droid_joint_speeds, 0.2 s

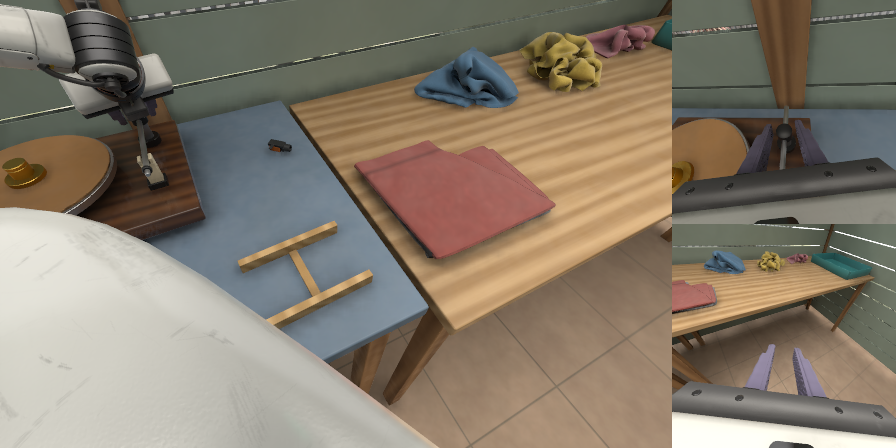R joints 56 100 -55 94 -52 45 -40, 514 -511 171, 75 31 -58, 38 -92 0, 34. L joints 27 113 -42 121 -130 73 104, 353 661 110, 25 71 -66, 95 -32 1, 42. Torso joints 277. Base. Head 35 50. Camera 133 44 422, 53 37 -77, 57 -82 0

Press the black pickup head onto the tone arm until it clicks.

[0.00, 0.00, -0.01, 0.00, 0.01, 0.00, -0.01, 0.74, 0.05, 0.06, 0.09, 0.03, 0.12, 0.05, -0.08, 0.67, 0.000, 0.000, 0.000, 0.00, 0.00, 0.00]
